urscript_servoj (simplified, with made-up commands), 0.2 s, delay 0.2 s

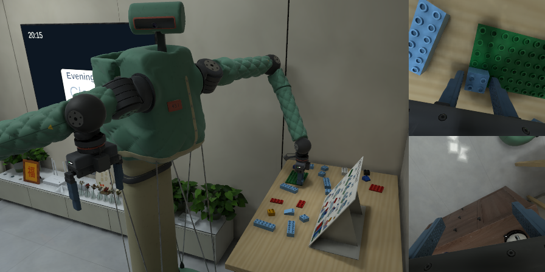R joints -55 76 74 129 95 -108 27, 440 -593 538, 0 0 -100, 0 100 0, 110. L joints 55 91 -108 110 66 -41 44, 381 656 25, 0 0 -100, -24 97 0, 42. Torso joints 849. Base. Camera 1145 -990 970, -62 70 -35, 76 65 -4
right: servoj([-0.9678, 1.3294, 1.2869, 2.2500, 1.6563, -1.8920, 0.4724])
right: rq_move(0)
left: servoj([0.9525, 1.5799, -1.8805, 1.9140, 1.1524, -0.7153, 0.7673])
left: rq_move(157)
set_torso([0.849])
set_base([0.000, 0.000, 0.0000])

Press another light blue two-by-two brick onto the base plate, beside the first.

right: servoj([-0.9714, 1.3305, 1.2917, 2.2497, 1.6582, -1.8923, 0.4730])
left: servoj([1.0042, 1.6598, -1.8331, 1.9207, 1.2697, -0.7852, 0.5293])
left: rq_move(143)
set_torso([0.848])
set_base([0.000, 0.000, 0.0005])
